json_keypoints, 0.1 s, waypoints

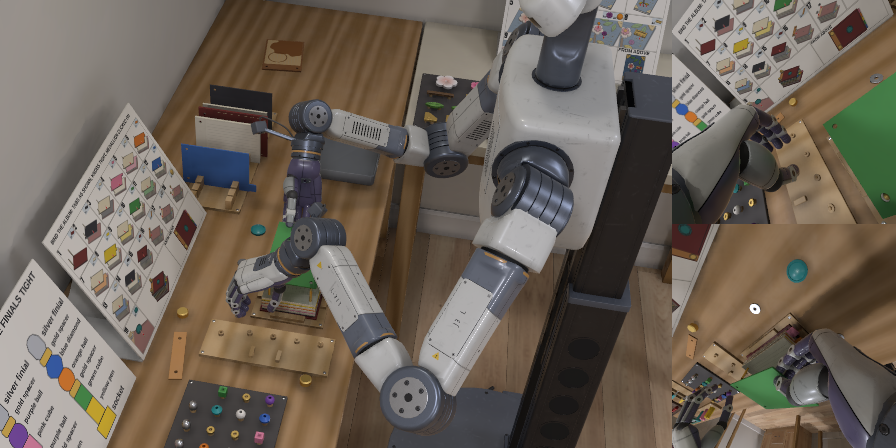R 485 -10 109, -10 98 -18, 6 -17 -98, 0, tips 16 42 123, 21 55 125, 4 55 124, -12 54 121, -27 54 109. L 498 201 95, 0 0 -100, -100 0 0, 31, tips 15 -24 125, 21 -70 126, 4 -70 126, -12 -70 122, -28 -72 110. Base. Camera 230 1342 1325, 9 -75 -66, -98 -17 6
{"right": {"points": [496.9, -127.3, 130.3, 484.4, -8.0, 118.9, 485.6, -11.5, 99.2], "thumb": [15.8, 42.2, 122.6], "index": [21.1, 54.8, 124.8], "middle": [3.7, 54.8, 124.4], "ring": [-11.7, 54.4, 121.0], "little": [-27.0, 54.2, 109.2]}, "left": {"points": [498.1, 201.4, 215.4, 472.4, 201.4, 95.4, 523.5, 201.4, 95.4], "thumb": [14.7, -23.9, 124.6], "index": [21.0, -70.0, 125.6], "middle": [4.2, -69.9, 125.8], "ring": [-12.4, -70.4, 121.6], "little": [-27.6, -72.4, 109.6]}, "base": [0.0, 0.0, 0.000]}

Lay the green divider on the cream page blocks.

{"right": {"points": [496.2, -127.3, 117.9, 483.7, -8.0, 106.4, 484.9, -11.6, 86.4], "thumb": [17.4, 57.7, 116.3], "index": [20.1, 42.2, 119.2], "middle": [4.0, 51.2, 123.0], "ring": [-12.2, 53.4, 121.1], "little": [-26.9, 53.9, 109.2]}, "left": {"points": [498.0, 201.1, 215.2, 472.4, 201.1, 95.3, 523.4, 201.1, 95.2], "thumb": [14.7, -23.7, 124.6], "index": [20.9, -69.4, 125.7], "middle": [4.2, -70.1, 124.9], "ring": [-12.4, -70.4, 121.7], "little": [-27.5, -72.2, 109.6]}}
